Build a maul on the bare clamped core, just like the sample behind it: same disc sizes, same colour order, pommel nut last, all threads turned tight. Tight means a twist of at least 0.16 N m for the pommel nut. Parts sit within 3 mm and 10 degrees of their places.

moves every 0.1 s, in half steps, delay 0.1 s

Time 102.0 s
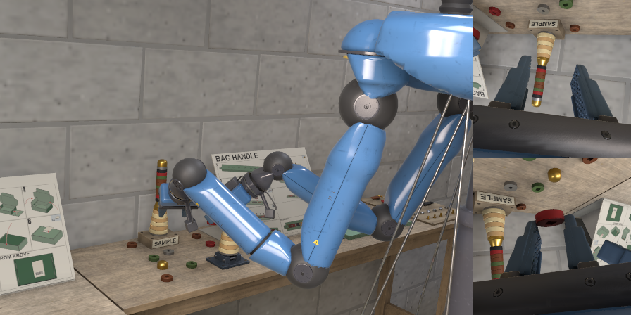C511 R492614616429569511484500401030e607608608 L468609600479562576404500473049e547613536

R514410535500506500500
R514414541500506500500
R523420547500506500500
R532430552500506500500
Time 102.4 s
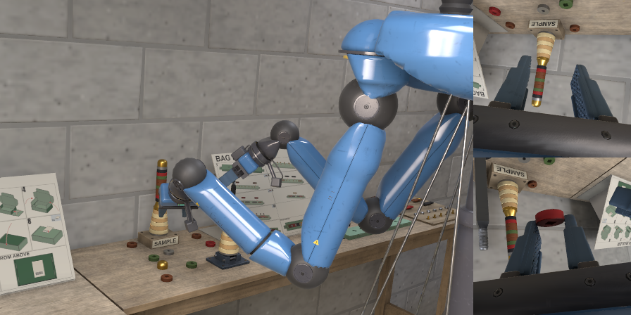C511 R495594624429569514480500402030e600605610 L468609600479562576404500473049e547613536

R538450551500506500500
R541472548501506498500
R528496534
R511510520500504500500
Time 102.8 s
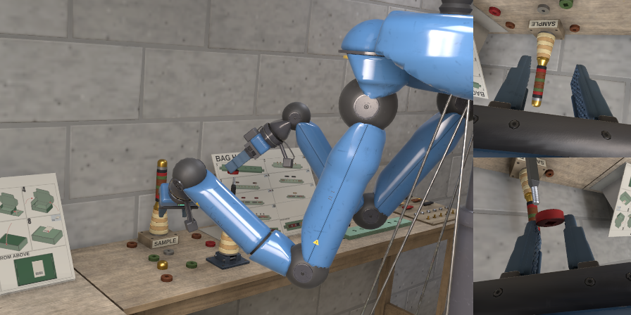C511 R504585635430569517476500403030e598603615 L468609600479562576404500473049e547613536

R502508509
hold
R500500500
hold
hold
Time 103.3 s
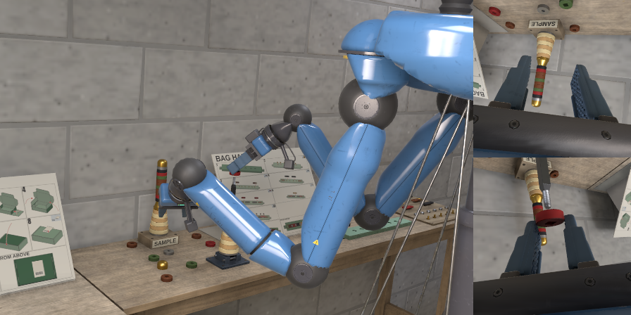C511 R504587637430569518474500403030e599604616 L468609600479562576404500473049e547613536

R500506500
R500512500
R500516500
R500520500
R500528500
